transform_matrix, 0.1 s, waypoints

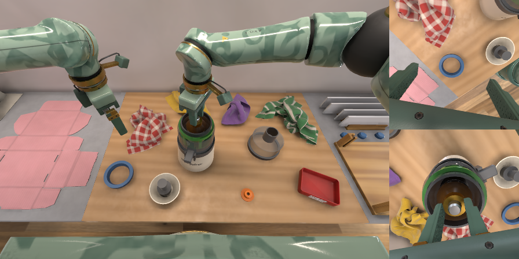R 451 -7 257, 0 0 -100, -88 48 0, 32. L 426 229 289, 1 0 -100, -80 -60 0, 110. Base. Head 0 54. Camera 114 0 662, 58 0 -81, 0 -100 0
right matrix: -0.481 -0.877 -0.003 0.451 -0.877 0.481 0.000 -0.007 0.002 0.002 -1.000 0.257; gripper: 0.032
left matrix: 0.597 -0.802 0.006 0.426 -0.802 -0.597 -0.002 0.229 0.005 -0.004 -1.000 0.289; gripper: 0.110
base: 0.000 0.000 0.000
head: -0.002 0.950

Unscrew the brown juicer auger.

right matrix: -0.919 -0.395 -0.004 0.450 -0.395 0.919 0.001 -0.007 0.003 0.002 -1.000 0.257
left matrix: 0.597 -0.802 0.006 0.426 -0.802 -0.597 -0.002 0.229 0.005 -0.004 -1.000 0.288
head: 0.010 0.949
